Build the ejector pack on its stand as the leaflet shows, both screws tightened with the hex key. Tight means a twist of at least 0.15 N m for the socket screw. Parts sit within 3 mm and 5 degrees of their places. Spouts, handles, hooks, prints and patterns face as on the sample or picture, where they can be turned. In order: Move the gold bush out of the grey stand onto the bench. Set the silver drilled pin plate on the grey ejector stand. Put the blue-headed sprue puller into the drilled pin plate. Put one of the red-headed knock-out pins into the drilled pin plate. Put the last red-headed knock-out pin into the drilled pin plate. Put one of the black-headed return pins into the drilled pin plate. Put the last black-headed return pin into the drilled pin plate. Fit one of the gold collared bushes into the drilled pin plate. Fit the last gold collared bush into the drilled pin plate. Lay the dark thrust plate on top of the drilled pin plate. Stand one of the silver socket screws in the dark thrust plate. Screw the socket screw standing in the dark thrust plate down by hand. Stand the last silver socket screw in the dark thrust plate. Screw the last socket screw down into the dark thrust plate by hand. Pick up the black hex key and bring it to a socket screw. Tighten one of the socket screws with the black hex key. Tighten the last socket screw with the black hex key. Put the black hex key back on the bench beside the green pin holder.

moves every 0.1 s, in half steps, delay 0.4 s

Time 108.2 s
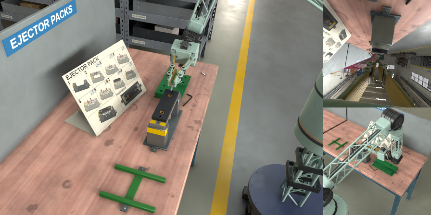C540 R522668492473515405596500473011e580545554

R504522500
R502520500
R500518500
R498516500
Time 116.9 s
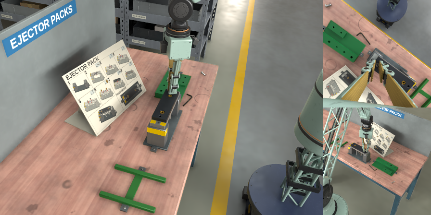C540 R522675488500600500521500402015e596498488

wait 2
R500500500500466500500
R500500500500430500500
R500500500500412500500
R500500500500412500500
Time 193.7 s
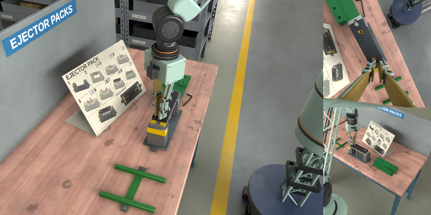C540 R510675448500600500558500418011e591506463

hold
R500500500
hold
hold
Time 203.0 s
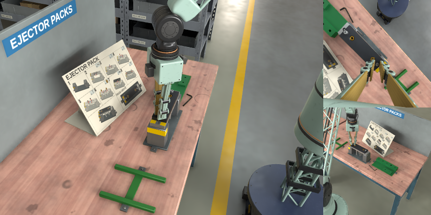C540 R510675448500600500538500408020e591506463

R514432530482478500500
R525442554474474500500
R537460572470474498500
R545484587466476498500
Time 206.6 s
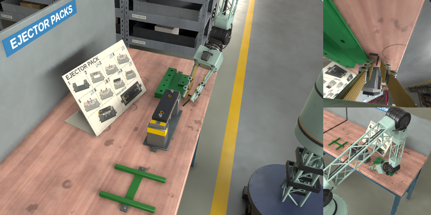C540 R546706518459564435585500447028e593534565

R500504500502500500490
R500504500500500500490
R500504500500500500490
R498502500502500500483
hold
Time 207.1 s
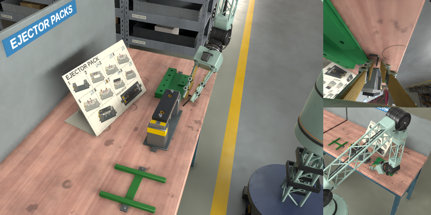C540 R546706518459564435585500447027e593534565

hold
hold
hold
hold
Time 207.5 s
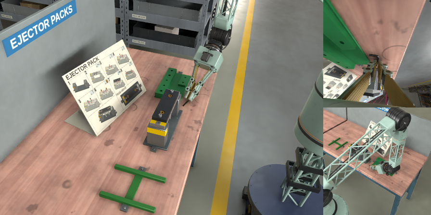C540 R546706518459564435585500447006e592535565

hold
hold
R500484500
R500464500502500498500
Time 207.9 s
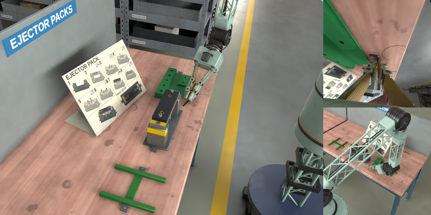C540 R546706518459564435585500447005e592534565

R498444498510500492500
R496436494520500486500
R494434490528498482500
R492434486534498480500
R486436482536498478500
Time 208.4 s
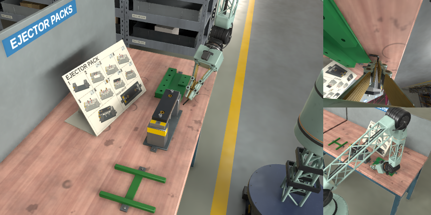C540 R546703518459565436584500446004e594531564

R484440478536498478500
R482448480532500480500
R482454480528500484500
R484460482524500486500
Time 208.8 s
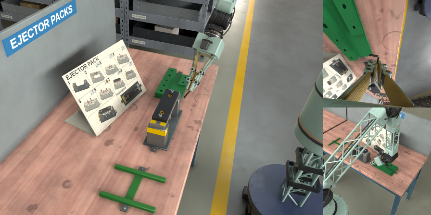C540 R545690517467578447585500447004e601510546

R484462480522500486500
R484466480522500486500
R482466478524498486500
R482466476524498486500
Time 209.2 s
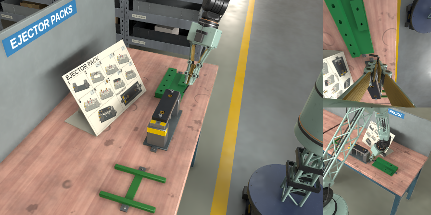C540 R542680513477590464585500447004e606494525

R482466476524500486500
R480466476524500486500
R476462470528500484500
R472458464532500482500
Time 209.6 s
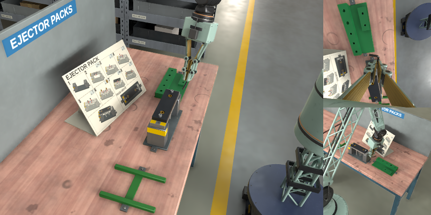C540 R539671508488597480585499447004e609489511

R469458458536500480500
R467462458536498480500
R465466456536498480500
R463472454536500478500
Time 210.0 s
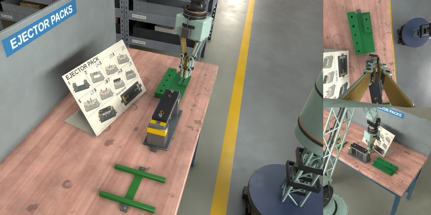C540 R534664503498600496585499447004e609487498

R463484450536500478500
R463500450536500480500
R469522456536498480500
R478540466534498480500
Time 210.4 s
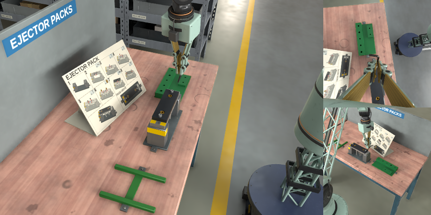C540 R528655495512597519585500448004e603492482

R486548480528498482500
R496542490522500486500
R500526496512500494500
hold
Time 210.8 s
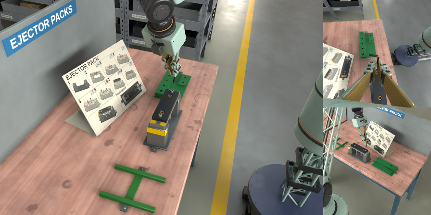C540 R520654486526587542585500447004e590507466

hold
hold
hold
hold
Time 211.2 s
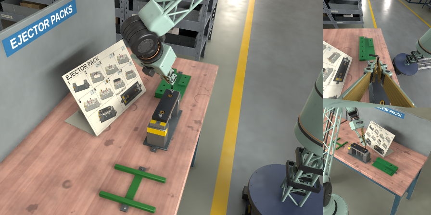C540 R518661483534577554585500447004e579523457

R502506500500496500500
R504512498500492500500
R502512498500492500500
R500510498
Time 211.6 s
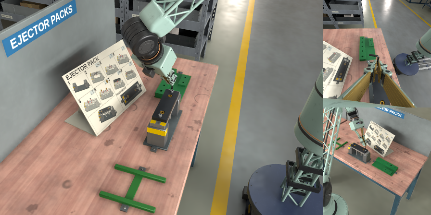C540 R518662483533577555585500448004e580522457

R500508500
R500510500
hold
hold
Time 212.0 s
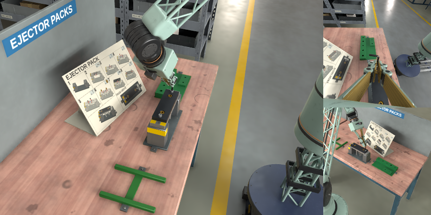C540 R519664483531577556587500451004e580522456

R502504502
R502500502
R500498502
hold
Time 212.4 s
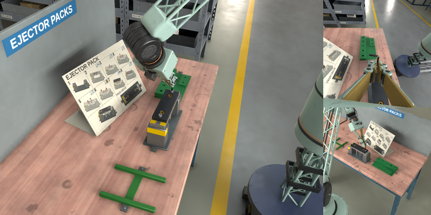C540 R519664483531576557587500451004e580523455

R498500500500504498500
R500504500
R502506500500496500500
R504504500500488500500
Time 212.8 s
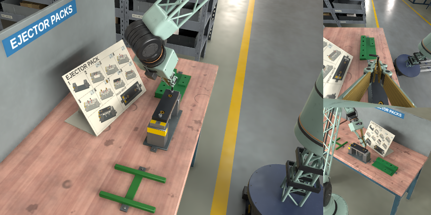C540 R519664483531577556587500451004e580522456

R502508500500494500500
R498510500500504500500
R498510502500508500500
hold
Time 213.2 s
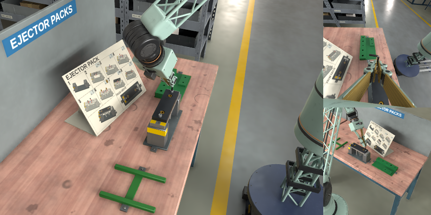C540 R519664483531577556588500452004e580523456

hold
R500504502
R500500502
R498498502
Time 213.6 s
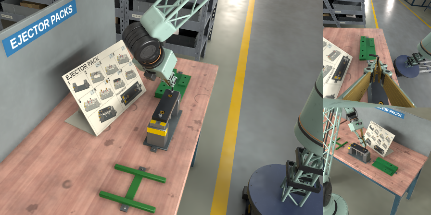C540 R519664483532576556587499451004e579523455

hold
R500502500500496500500
R502504500500494500500
R498504500500506500500
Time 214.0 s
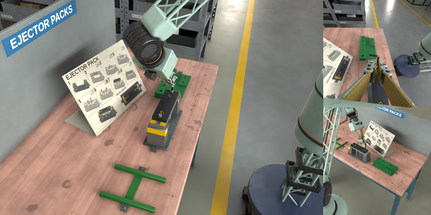C540 R519664483532577556587500451004e580523456

R496504500500518500500
R496506502498510498500
R500508500498494500500
R502504498500488502500
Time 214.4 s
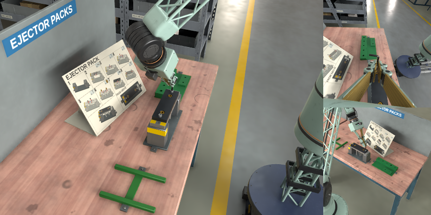C540 R519664483530577557588500453004e580522456

R502500498
hold
hold
R500500500500500500522
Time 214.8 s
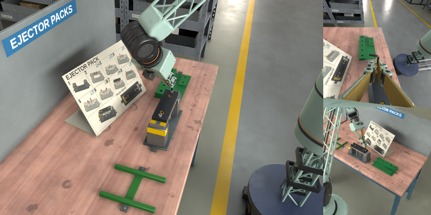C540 R518665483532577555587499450004e578524457

hold
hold
hold
hold
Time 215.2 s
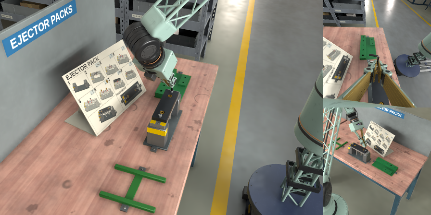C540 R518665483532577556587499451004e579523456

hold
hold
hold
R496486494
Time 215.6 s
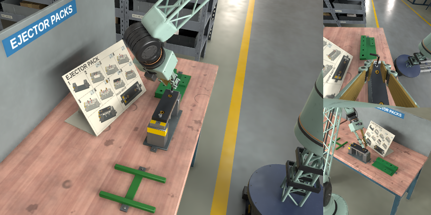C540 R519665483531577556588500452028e579523456

R492472488498496500500
R494464488492486504500
R498468494488474506500
R500470500484468506500
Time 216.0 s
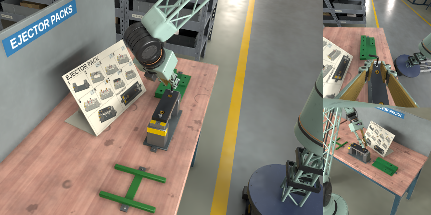C540 R519665483531577556588500452028e579523456

R498474498484466506500
R498474500482466504500
R500474500482466504500
R498474502482466502500
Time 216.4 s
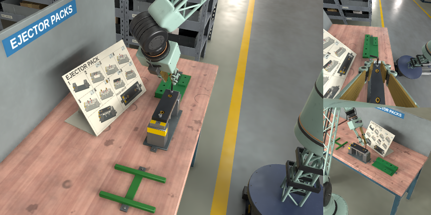C540 R517658481522580555593500463028e585516456

R500474502482466502500
R498474502480466500500
R498474504480466500500
R498474504482468498500
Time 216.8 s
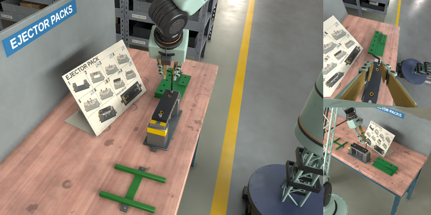C540 R517653481507587549599500487028e595502459

R500474504482468496500
R500474504482466496500
R500476510482466494500
R500478510482466494500
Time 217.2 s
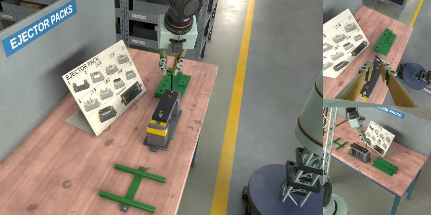C540 R517648482496592538599500512028e605491465

R500482512482466492500
R500486516484466492500
R500494518484466490500
R500504520484466490500
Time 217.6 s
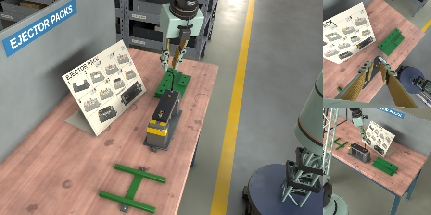C540 R517643483491596526594499535028e612484472

R500510520486466490500
R500516516486466488500
R500520512488466486500
R500524512488466486500
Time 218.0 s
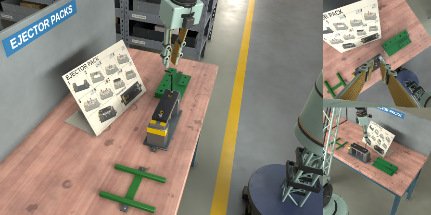C540 R517641486492599513582499557028e615482480

R500524508488466488500
R502524506490468488500
R500520504492474488500
R502512500496484492500
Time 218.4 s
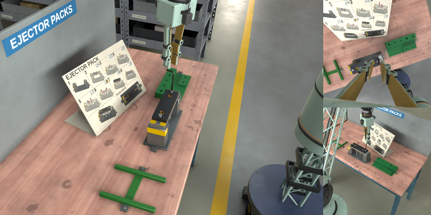C540 R517644489499600502566499575028e611485486

hold
hold
hold
hold
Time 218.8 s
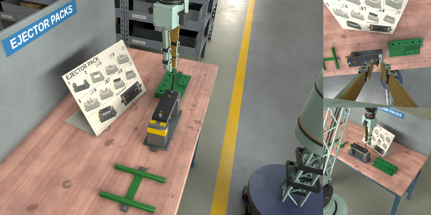C540 R517648490507600496549500587028e604490490

hold
hold
hold
R502514498504502502500
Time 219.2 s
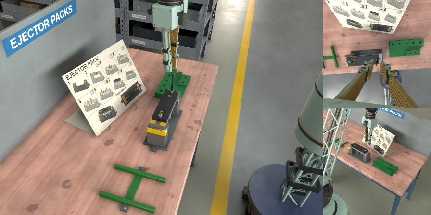C540 R517649490508600496548500588028e603491490

R506528494506504506500
R508536490508504508500
R508530492508504508500
R506516494506502504500
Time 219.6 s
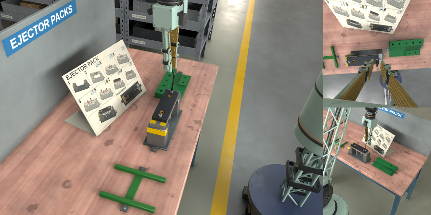C540 R517649490508600496548500588028e603491490

R502506498
hold
R500500500500500500472
hold
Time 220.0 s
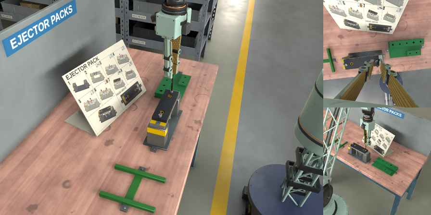C540 R519655489503600501551497586028e603491488

hold
hold
hold
hold
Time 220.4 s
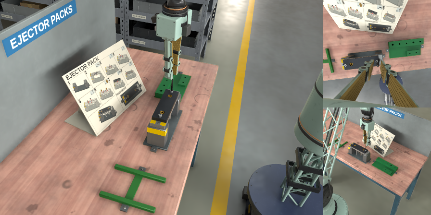C540 R519655489503600502551497586028e603491487

hold
hold
hold
hold
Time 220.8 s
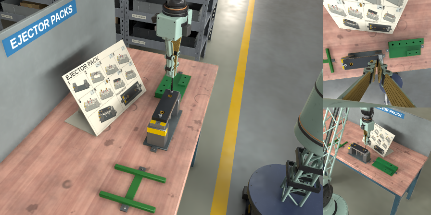C540 R519655489503600502551497586005e603491487

R502500502498500502500
R504500504496502506500
R504500506496516506500
R502500504500528502500
R500500502502536498500
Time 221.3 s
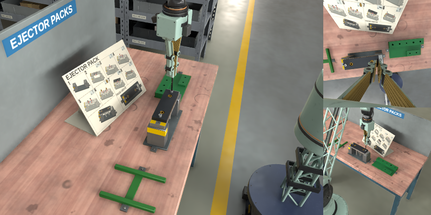C540 R519655489503600502551497586004e604491487

R500500502502538498500
R502500504500538502500
R502500504500538502500
R502500502500538500500
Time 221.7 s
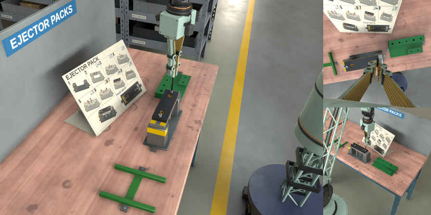C540 R520655490499600499559501581004e606489488

R502500502502538500500
R502500502502536500500
R504500502502536500500
R502500502502536500500
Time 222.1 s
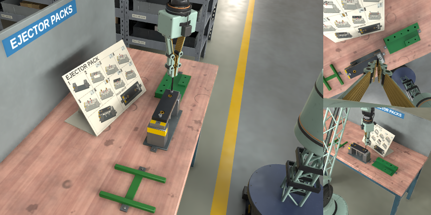C540 R520655490500600499579501562004e606489489

R504500502502538500500
R504500502500538500500
R504500502500538500500
R502500502502538500500
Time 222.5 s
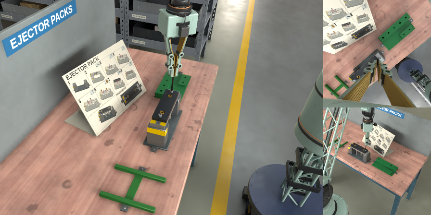C540 R521655490500600500592500539004e606489489

R502500500502538498500
R502500500502538498500
R504500502500538500500
R504500502500538502500
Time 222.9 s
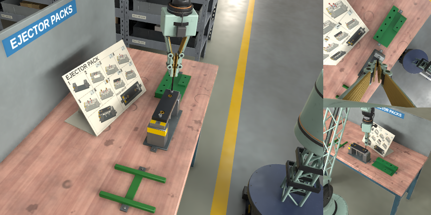C540 R521655490500600499599500513004e606489489

R504500502500536502500
R502500502500526500500
hold
hold
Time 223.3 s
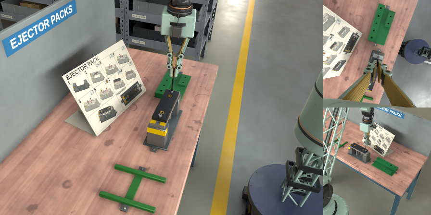C540 R522655490501600501600499490004e606489488

hold
R502500502500500500500
R502498502500496500500
R500496502500494500500
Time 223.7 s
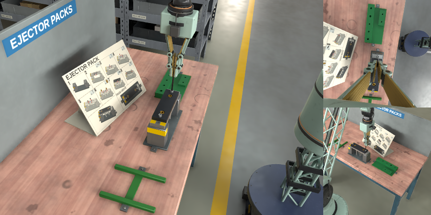C540 R522655490500600500596500471004e606488488

R500494502500494500500
R500492502502494500500
R500492502502494500500
R500496500502494500500
